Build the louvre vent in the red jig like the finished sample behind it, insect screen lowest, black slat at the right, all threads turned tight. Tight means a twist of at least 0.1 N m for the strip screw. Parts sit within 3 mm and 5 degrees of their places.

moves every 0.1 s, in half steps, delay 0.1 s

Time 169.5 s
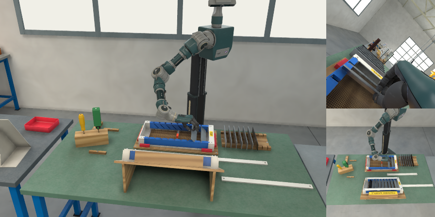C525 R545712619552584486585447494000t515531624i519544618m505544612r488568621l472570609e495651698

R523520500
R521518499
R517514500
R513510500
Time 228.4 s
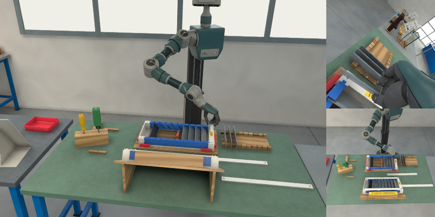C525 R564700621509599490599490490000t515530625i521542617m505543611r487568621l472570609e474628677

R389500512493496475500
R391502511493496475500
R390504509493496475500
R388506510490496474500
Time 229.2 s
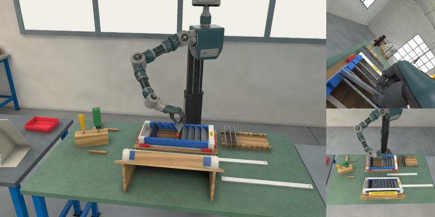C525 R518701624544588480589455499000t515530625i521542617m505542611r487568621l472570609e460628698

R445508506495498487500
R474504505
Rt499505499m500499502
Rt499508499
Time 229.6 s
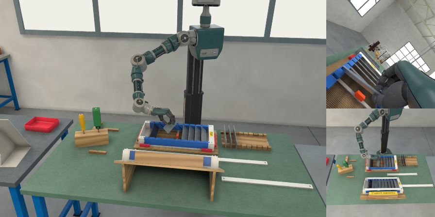C525 R508703624551583478585448501000t516530625i521543617m505542611r487568621l472570609e461630698

R503498503500500500500t499512498m500498502
Rt500517496m500498501
R503500503502500499500t501521495m500497499
R508504499508502499500t502523493m500496496
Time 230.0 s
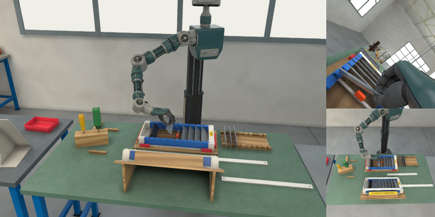C525 R508703624551583479585447501000t515529626i521541616m505542615r487568621l472570609e461631698

R514508497516506498500
R515508494519508499500
R516508496516508498500
R513506500
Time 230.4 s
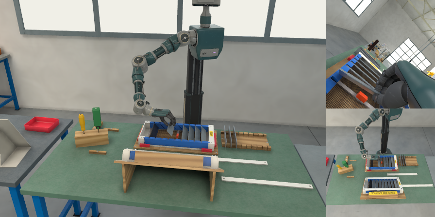C525 R511705624552584486584447492000t515531626i521542617m505543614r487568621l472570609e463633696

R511506502t499505498m500497496
R508506504t500508497m500496495
R508506504t501511495m501495494
R508506504501500502500t502516494m501495494
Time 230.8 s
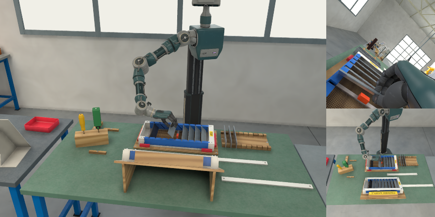C525 R512706623552584487584447489000t514528625i520541616m505542611r487568621l472570609e464634696

R510506505503498501500t503521493
R510504503504496499500t503523494m501496498
R507504502504496499500
R507504502504496500500
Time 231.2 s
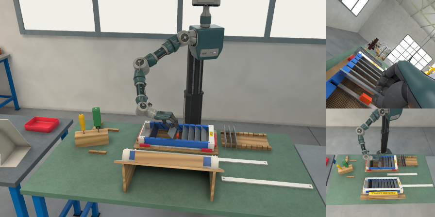C525 R514708624553584490584447490000t515529625i521541616m505541611r487568621l472570609e465636695

R508506499504496500500
R512508498504496499500m500500502
R515510499
R511508500m500499502
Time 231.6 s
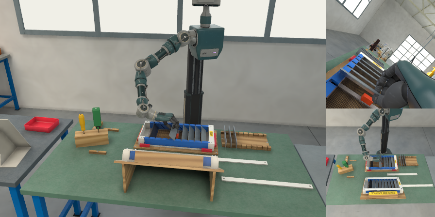C525 R516710623553584493584446490000t515530625i521542616m505543613r487568621l472570609e468638692

R505502502501500502500m501497500
R501498504m501495497
Ri498492495m502493494
R503500503
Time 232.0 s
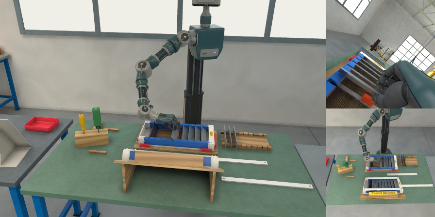C525 R517711623553585494584447490000t515530625i521542617m505543615r487568622l472570609e468638692

R513510500
R521518499
R523520500
R519516499m500498496
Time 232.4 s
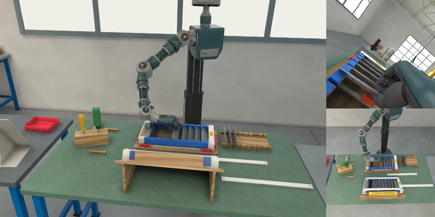C525 R519713623553585494584447490000t515530625i521542617m505543614r487568622l472570609e471641691

Rm501497495
Rm500496494
Rm500494495
R501498504m500493496
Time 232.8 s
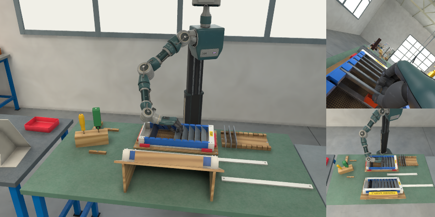C525 R521715622553585494584447490000t515530625i521542617m505543611r487568622l472570609e472642690

Rm500492497
hold
R503498503m500499501
R503498503
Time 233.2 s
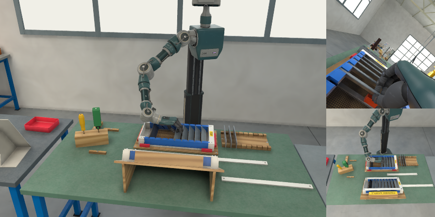C525 R521715622553585494584447490000t515530625i521541616m505542612r487568622l472570609e472642691

Rm500498499
Rm500497498
Rm501496496
Rm501495495
Rt497486499i502512506m499511507
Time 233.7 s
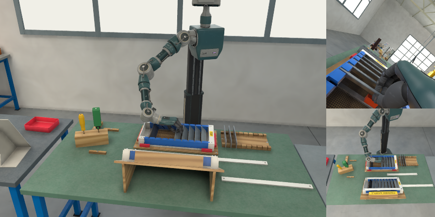C525 R521715622553585494584447490000t515530625i521542617m505543613r487568622l472570609e472642691

Rt497484498
Rt498483499i502513506m500512508
Rt498487499i501511504m501510506
Rt500501501i500506503
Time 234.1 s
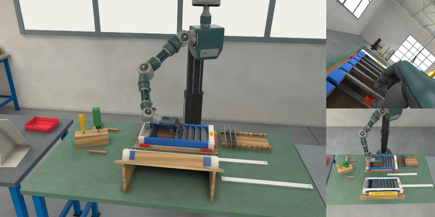C525 R521715622553585494584447490025t513515624i523555623m504554621r487568622l472570609e471642691

Rt500507501i499503502m500504504
Rt501509501m499501502
Rt501506500i499500500
Rt500504500i499500500
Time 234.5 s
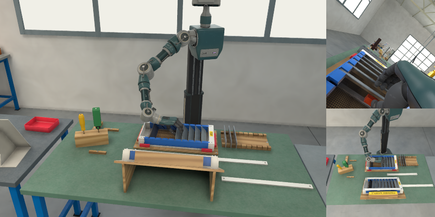C525 R521715622553585494584447490025t513520625i522559626m504560626r487568622l472570609e471642691

hold
hold
R487474505
R478452508
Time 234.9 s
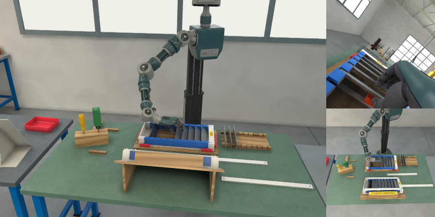C525 R520714622553585494584447490022t513523625i521560626m504560626r487568622l472570609e471641691

R507442506501500508500
R555448503503500518500
R596464498504500526500
R614484496503502531500
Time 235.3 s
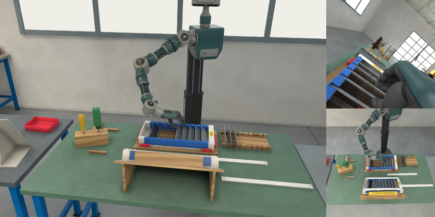C525 R528704623543590496590457489022t513523625i521559626m504560626r487568622l472570609e465632692

R622498495503502531500
R622500495503502531500
R620500496503502531500
R621500497503502531500
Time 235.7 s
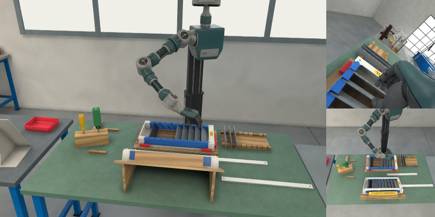C525 R552705621522598498597478488022t513523625i521559626m504560626r487568622l472570609e472631681

R620500496503502531500
R620502496504502533500
R620504496504502533500
R622506495504502533500
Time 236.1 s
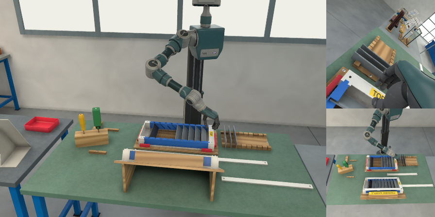C525 R576706620500600501599501487022t513523625i521559626m504560626r487568622l472570609e489630665

R620506496504502533500
R620508496504502533500
R618510496501502532500
R612516497502502529500e653496470
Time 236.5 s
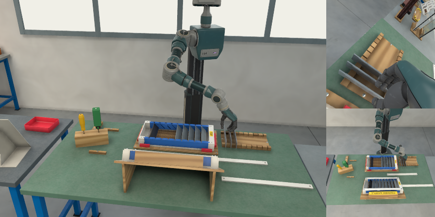C525 R599708619477597504596524486022t513523625i521559626m504560626r487568622l472570609e518630653

R581532500501502521500
R547544500500500513500
R516550503
R505542502
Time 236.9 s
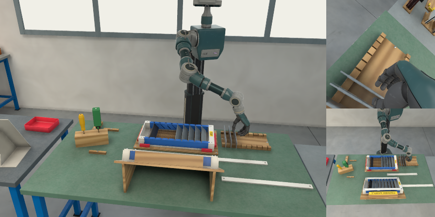C525 R611716618466594506593534486022t513523625i521559626m504560626r487568622l472570609e537632653

R501524502
R501508504
hold
hold
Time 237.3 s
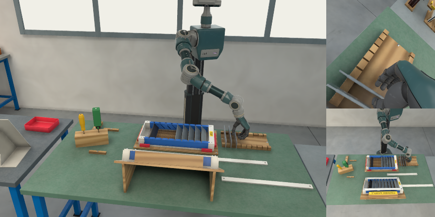C525 R611719618467594506593534486022t513523625i521559626m504560626r487568622l472570609e538634654

Rt501509500i500492499m500492498
Rt501511500i499487495m501487494
Rm501487493
Rm501492494
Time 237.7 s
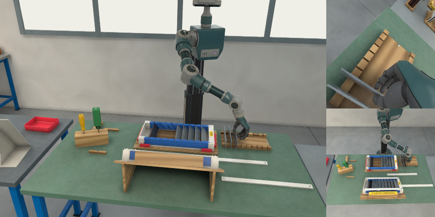C525 R611719618467594506593534486002t514531625i520548622m505548620r487568622l472570609e538634654

Rt501506499i500496497m500495495
Rt502509498i500494496m500494494
Rt502511497i500493496m500494495
R501498502t502513496i499492495
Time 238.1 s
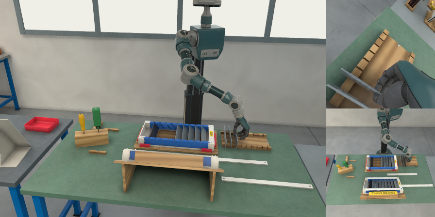C525 R611719618467594506593534486000t515532625i521545619m505545617r487568622l472570609e538634654

Rt502515495i499492494
Rt503517494
Rt503518494
hold
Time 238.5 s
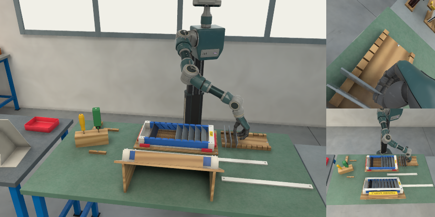C525 R611719618467594506593534486000t515532624i519544618m505545617r487568622l472570609e538634654

R501494504
R501474502
R499450503
R487424505
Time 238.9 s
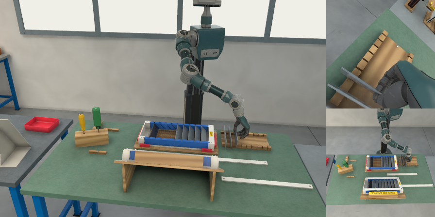C525 R611714618467594505593534486000t515533624i519545618m505545617r487568622l472570609e536632652

R471412507499500496500
R437432509495498487500
R404466512492498479500
R385492513493496477500
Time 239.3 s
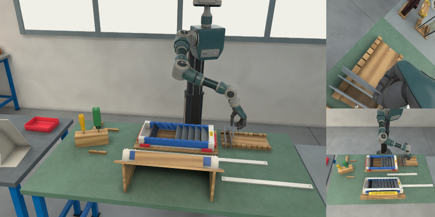C525 R599701619475597502596525486000t515533624i519545618m505545617r487568622l472570609e516626652

R383496514493496475500
R388498514493496475500
R388498514493496475500e381492564
R389498512493496475500e393488568
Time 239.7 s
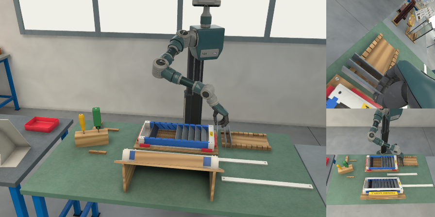C525 R576701621492600495599507488000t515533624i519545618m505545617r487568622l472570609e488625663

R386498510493496475500
R386498510492496473500
R387498512492496473500
R387498512493496475500
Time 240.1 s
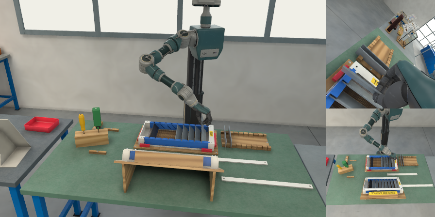C525 R553701622511599490599488490000t515533624i519545618m505545617r487568622l472570609e469623679

R386500510493496475500
R386500510493496475500
R388502510490496474500
R388502510490496474500
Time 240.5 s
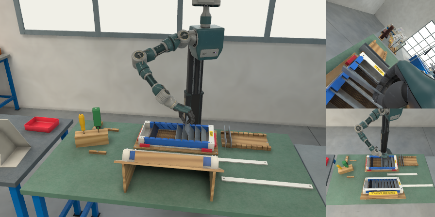C525 R529701624529594485595470494000t515533624i519545618m505545617r487568622l472570609e460622692

R388506510490496474500
R390508509491496476500
R397510509493496477500
R419510507495496481500
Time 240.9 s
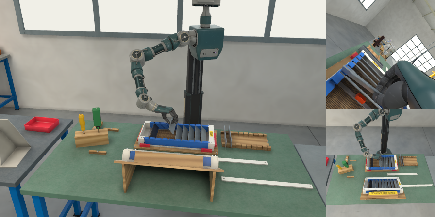C525 R507702625546587480588453499000t515533624i519545618m505545617r487568622l472570609e458624697

R445508506495498487500
R474504505498498494500
R493500505
hold
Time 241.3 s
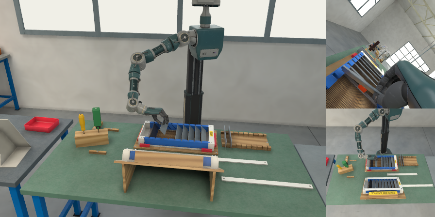C525 R499703626551583479585448501000t515533624i519545618m505545616r487568622l472570609e460627697

hold
hold
hold
R507504502504504499500
R511510500510508498500
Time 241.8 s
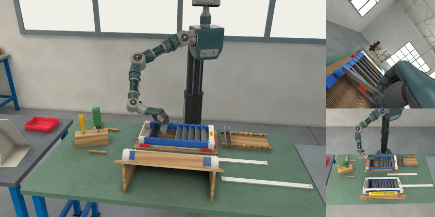C525 R500703626551583479585447500000t515533624i519545618m505545616r487568622l472570609e460627697

R513512500512510498500
R511508500510508498500
R510506503
R510506503
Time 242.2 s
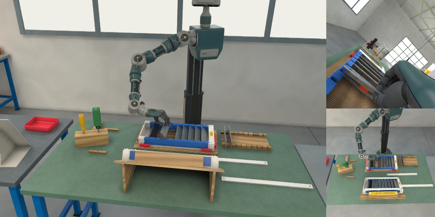C525 R502706625551584482584447491000t516533624i519545618m505545616r487568622l472570609e461629696

R509506501
R507508502
R508506504500500500500
R509504507502500499500
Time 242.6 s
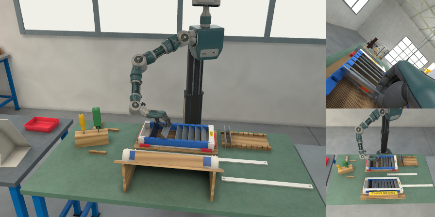C525 R503708625551584482584447491000t516533624i519545618m505545616r487568622l472570609e462630696

R508502505504498499500
R508504504504496499500
R508504499504494500500
R510506498504494500500
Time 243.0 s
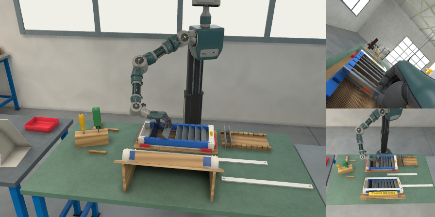C525 R504709625552584486584446492000t516533624i519545618m505545616r487568622l472570609e463632694

R512508498
R515510499502498499500
R511508500
hold
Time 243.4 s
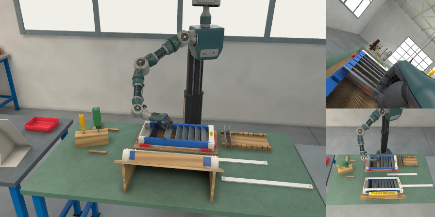C525 R507711625553584489584446493000t516533624i519545618m505545616r487568622l472570609e466635692

hold
hold
R510506503
R520514501
R523520500
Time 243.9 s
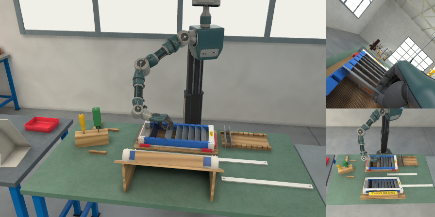C525 R508713625553584489584446493000t516533624i519545618m505545616r487568622l472570609e467636692

R521516499
R517514500
R513510501
R509504501
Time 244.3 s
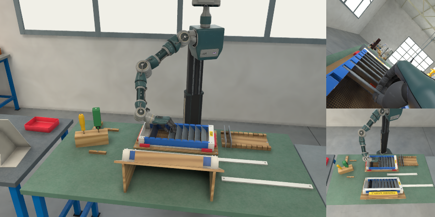C525 R511716624553584489584446493000t516533624i519545618m505545616r487568622l472570609e469639691

hold
R503498503
hold
Rt498492500i498509504m500509506
Rt498484499i497513505m500512507
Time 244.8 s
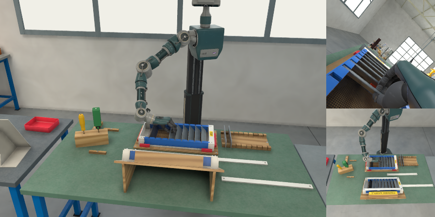C525 R512716624553584489584446493000t515532624i519545618m505546617r487568622l472570609e469639691

Rt498484499i497513505m501512507
Rt498488499i499512504m500511505
Rt500499500i502505503m500504502
Rt500505501m499501501
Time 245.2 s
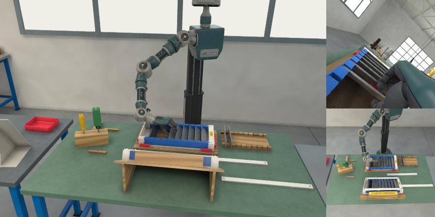C525 R512716624553584489584446493029t513516623i517560624m505562626r487568622l472570609e469639691

Ri503500501m499498500
hold
Rt500502500
Ri501500500
hold
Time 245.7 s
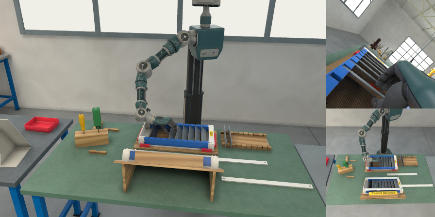C525 R512716624553584489584446493023t513522624i521560625m504560626r487568622l472570609e469639691

hold
R485478506
R469454507
R467422508
R479400508
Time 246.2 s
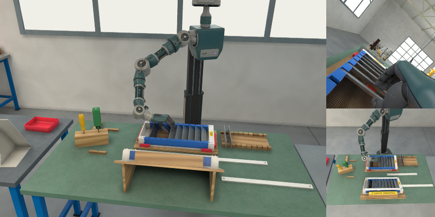C525 R507708625553584489584446493022t513522624i521560625m504560626r487568622l472570609e464632693

R491386505
R500386504
R503408503
R503436503
